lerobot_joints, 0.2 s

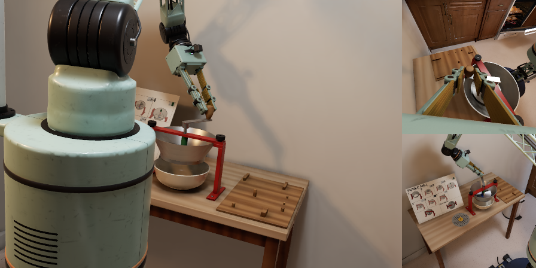R joints -14 55 90 -32 73 154, 750 0 270, -36 -62 -70, -87 50 1, 30. Torso joints 275. Camera -732 -500 623, 91 31 -28, 35 -93 11
{"j1.pos": -14.0, "j2.pos": 55.4, "j3.pos": 89.8, "j4.pos": -32.5, "j5.pos": 73.1, "j6.pos": 154.1, "grip.pos": 17, "t1.pos": 275.2}

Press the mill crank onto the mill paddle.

{"j1.pos": -14.0, "j2.pos": 55.6, "j3.pos": 89.7, "j4.pos": -32.5, "j5.pos": 72.9, "j6.pos": 154.2, "grip.pos": 0, "t1.pos": 275.2}
